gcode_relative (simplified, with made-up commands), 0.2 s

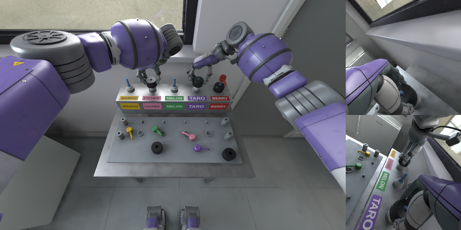R 618 -119 170, 1 0 -100, 26 97 0, 42, tips 14 17 124, 21 73 125, 4 75 125, -12 68 122. L 623 102 170, 1 -1 -100, -34 -94 0, 43, tips 15 -17 124, 21 -74 125, 4 -75 125, -12 -69 121. Base. Head 0 55. Camera 157 0 546, 57 0 -82, 0 -100 0

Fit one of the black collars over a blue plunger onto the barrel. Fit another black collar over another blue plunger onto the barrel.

T1 G91 G1 X-0.9 Y-0.5 Z-11.4 A0.0 B0.0 C0.0 S27.2
T2 G91 G1 X1.0 Y0.9 Z-11.2 A0.0 B0.0 C0.0 S28.0
